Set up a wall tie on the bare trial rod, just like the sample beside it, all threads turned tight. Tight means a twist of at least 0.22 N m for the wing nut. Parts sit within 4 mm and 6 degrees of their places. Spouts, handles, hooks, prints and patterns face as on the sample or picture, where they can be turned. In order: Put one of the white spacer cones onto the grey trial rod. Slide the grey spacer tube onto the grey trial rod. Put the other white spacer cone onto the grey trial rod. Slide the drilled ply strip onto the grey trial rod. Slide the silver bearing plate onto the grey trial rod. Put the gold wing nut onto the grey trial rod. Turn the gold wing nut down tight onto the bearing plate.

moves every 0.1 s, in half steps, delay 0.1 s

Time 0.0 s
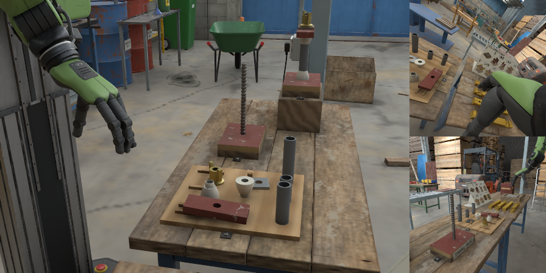C522 R457572430500600500589500454096t515488623i521606624m504606625r487607622e414460412

hold
B499500503
B496500511
B492500523
R500498502 B488500536
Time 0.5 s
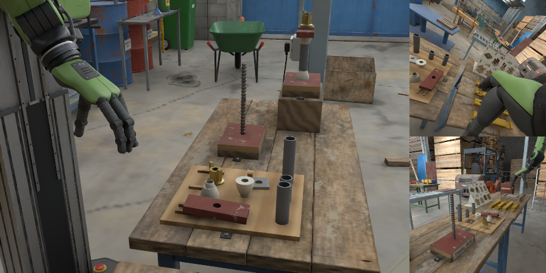C522 R458572432500600500590500457096t515488623i521606624m504606625r487607622e416460413

B484499548
B480499557
R502500502 B477499565
B475498571
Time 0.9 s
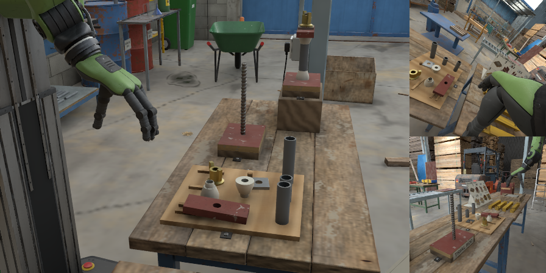C522 R465572444500600500595500469096t515488623i521606624m504606625r487607622e424460418

B474498578
B472498581
B471498583
B471498584
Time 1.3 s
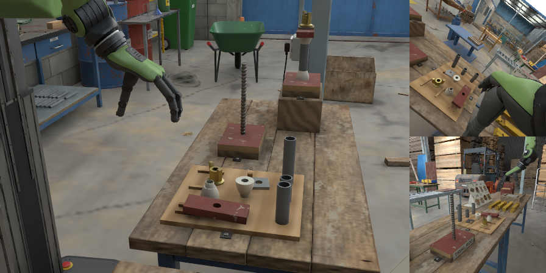C522 R473572465500600500600500490096t515488623i521606624m504606625r487607622e438460431

R497498501 B472498583
B473498579
B474498574
B477498567
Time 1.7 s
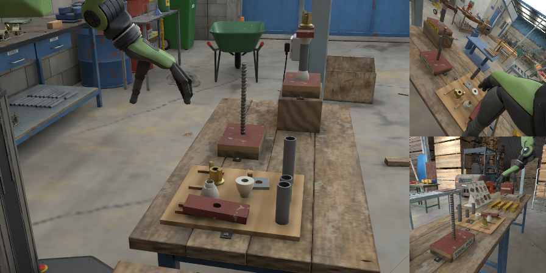C522 R476572492500600500599500516096t515488623i521606624m504606625r487607622e452459453

B480498558
R501500498 B483499548
B487499537
B491499526
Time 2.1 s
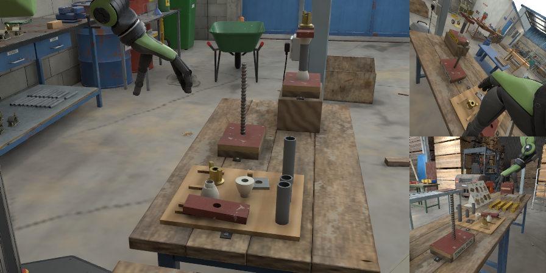C522 R474572506500600500596500529096t515488623i521606624m504606625r487607622e456459463

R500500497 B495499515
hold
hold
hold
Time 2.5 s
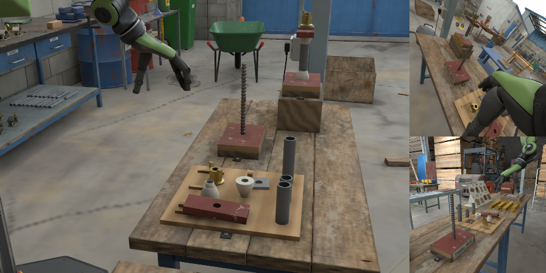C522 R474572509500600500594500533096t515488623i521606624m504606625r487607622e457460466

hold
hold
B500500500 E498500
E482498
E454496
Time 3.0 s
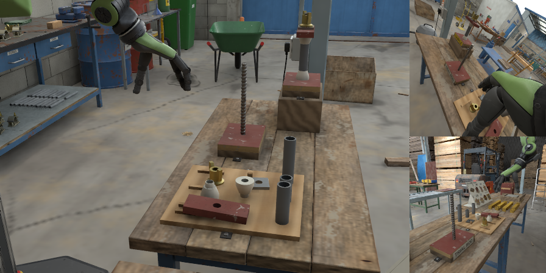C522 R474572509500600500595500533096t515488623i521606624m504606625r487607622e457460465

E418493
E387490
E369488
E367488
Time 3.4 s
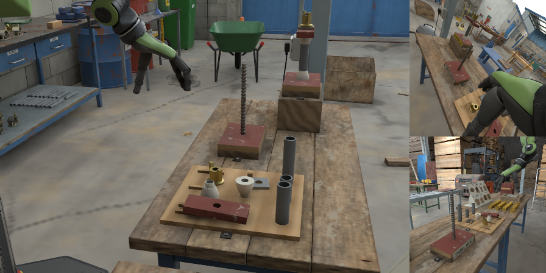C522 R474572509500600500595500533096t515488623i521606624m504606625r487607622e457460465

E381490
E411493
hold
hold
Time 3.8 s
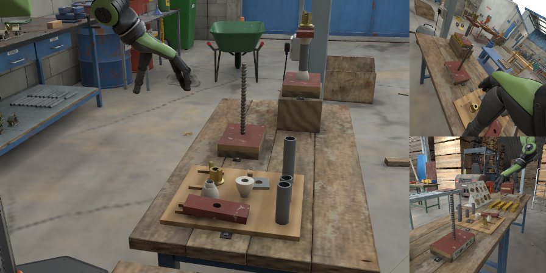C522 R474572509500600500595500533096t515488623i521606624m504606625r487607622e457460465

hold
hold
hold
hold
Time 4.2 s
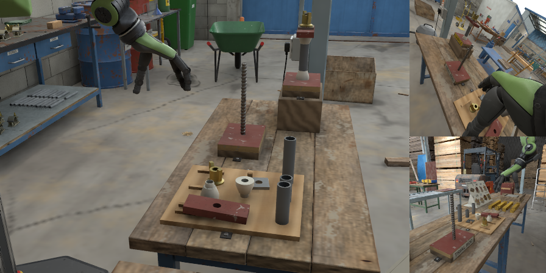C522 R474572509500600500595500533096t515488623i521606624m504606625r487607622e457460465

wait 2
Ri498500500m500487500r500495501
Ri496500500m500461491r500472499
Ri495500500m501443468r501440477
Rm502452453r502441452
Ri498500500m502476459r504465451
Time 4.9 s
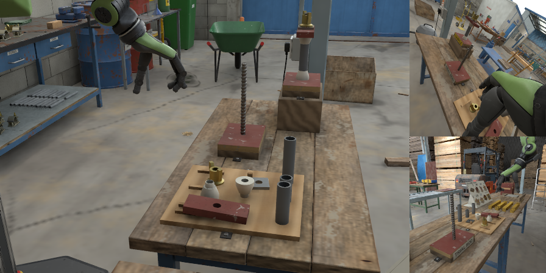C522 R474572509500600500595500533074t515488623i516605624m505550597r488549601e457460465

Rm501494478r502491466
Rr500499487
Rr500500494
R506498497502502498500t500506501i499494501m500500499
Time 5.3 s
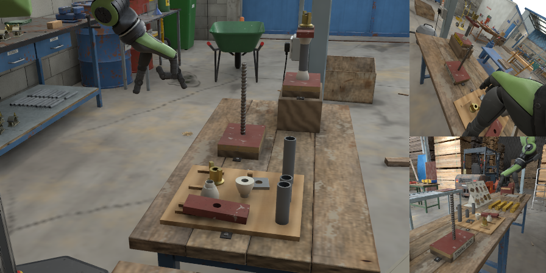C522 R474572509500600500595500533072t515488623i516605624m506544575r490540567e457460465

R519494488504508496500t500512501i499489501r500500499
R533490476507514491500t500512501i500488501
R548486462511520487500t500513500i500487500
R557482451514524484500t500513500i500487500
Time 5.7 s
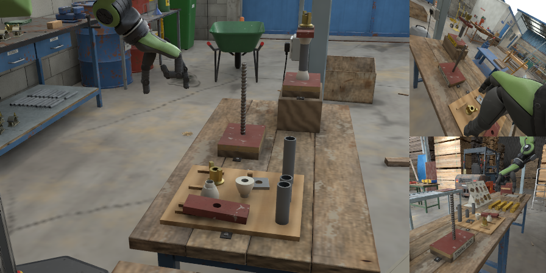C522 R478571506504600503596495526054t515499624i515593625m506544574r490540566e455461460

R558482443514528482500t500513500i500487500
R555486437514530482500t500513500i500487500
R549490434514530484500t500512500i500488500
R542494433515530486500t500510500i500495500
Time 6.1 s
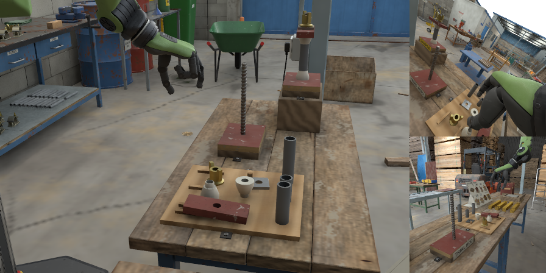C522 R492567493519597512598480503028t515517624i515575625m506544574r490540566e441472439

R536500431515532486500t500507500i500495500
R530506430515532488500t500502500i500497500
R524516433517532490500t500499500i500499500
R518522433517532490500t501510498i501489498m500500499r500500498
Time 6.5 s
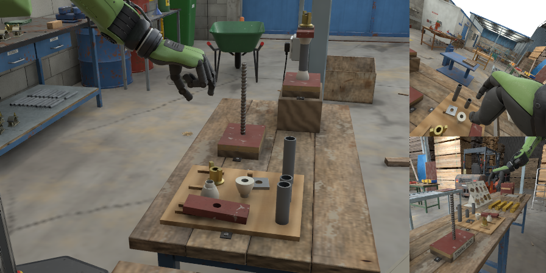C522 R498568481529594517595474482020t515523624i515571625m506544574r490540566e430483429

R511532438517534492500t500503500i500497500m500499500r500500499
R503540443517534494500t501512497i501488497m500500498r500500498e429608482
R498548452518532498500t499496501i499504501m500500501r500500501e431610494
R493558461520530500500e430618506
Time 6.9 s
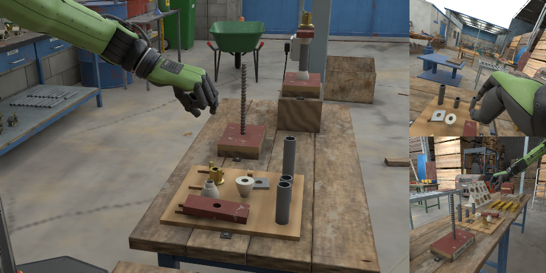C522 R500576467538590521585474454008t516531623i516563624m506543573r490540565e412508422

R489568471520530502500e434622520
R486576484523530503500
R482584498523528505500
R479584512523526507500
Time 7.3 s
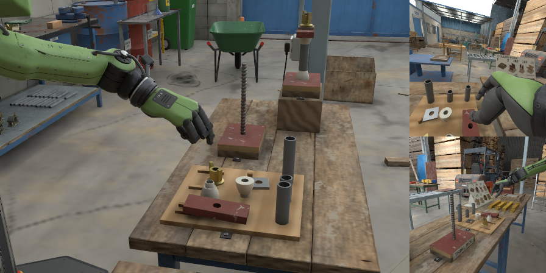C522 R498590463541587526576483437017t515524624i515569625m506544574r490540566e402527426

R481578524521522508500
R483566530519516508500
R485550528515510506500
R490532519508506503500
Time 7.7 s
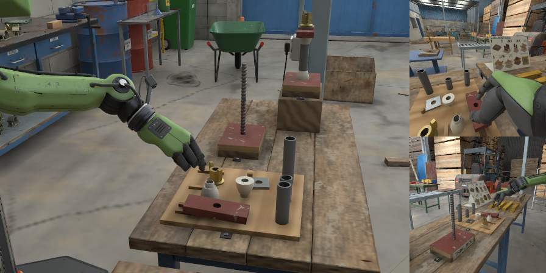C522 R494606469541585533566498425017t515524624i515569625m506544574r490540566e393549439

R495514509504504502500
hold
R500500500500500500500
hold
R502504504500498500500
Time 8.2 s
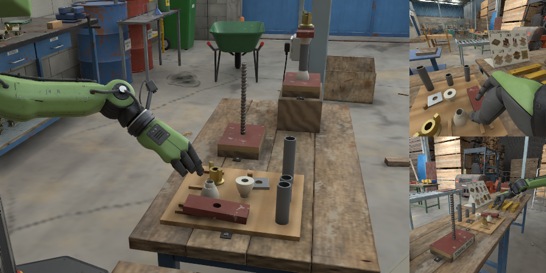C522 R493608470540585535565500424017t515524624i515569625m506544574r490540566e392551441

R511516511500496500500
R520530520500494500500
R527542527500492500500
R530544531500492500500
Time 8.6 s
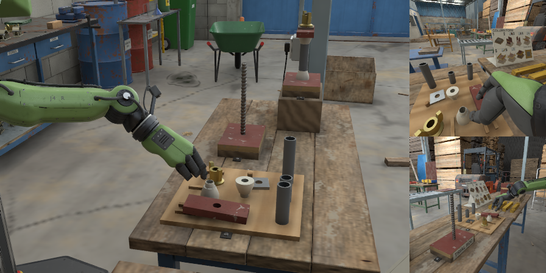C522 R496612473539585536567500426017t515524624i515569625m506544574r490540566e393555445

R525540527500492500500
R520532520500494500500
R516526514500496500500
R511518511500496500500
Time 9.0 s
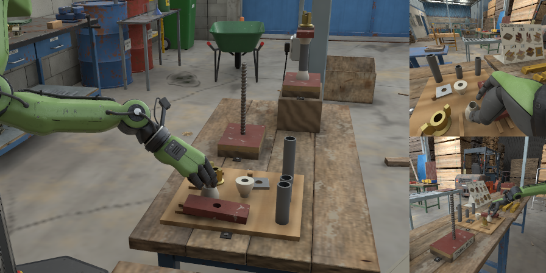C522 R501620478537585538571500429017t515524624i515569625m506544574r490540566e396562455

R507508507
hold
R500500500
hold
R500500498t500502500i500499500
R500500498
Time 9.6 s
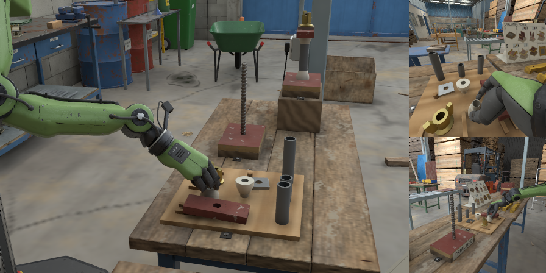C522 R502622479537585538572500430017t515524624i515569625m506544574r490540566e397564458

R500500496t500506500i500495500
Rt500506500i500495500
Ri500495500
Rt500505500i500495500
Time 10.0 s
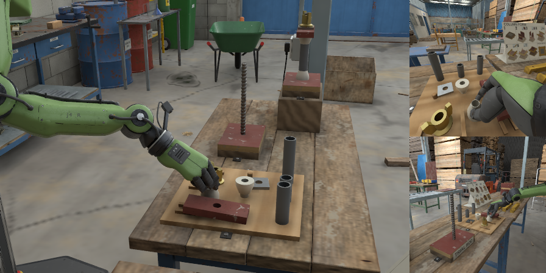C522 R502622479537585538572500430010t515529625i515565626m506543574r490540566e397564458

Rt500504499i500495499m500500499
Rt501509497i502490497m500500497r500500497
R500494500500502500500t501510497i502490497
R500476500500504500500t501511497i502490497m500500497r500500497
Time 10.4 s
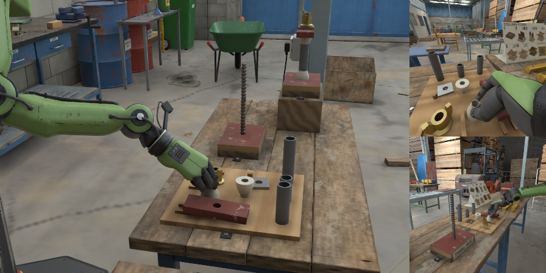C522 R502622479537585538572500430008t515531624i516562625m506544573r490540565e397564458

R501454506500506500500m500500497r500500497
R504436520500506500500m500500497
R508428537500506500500m500500497r500500497
R517428560500500500500
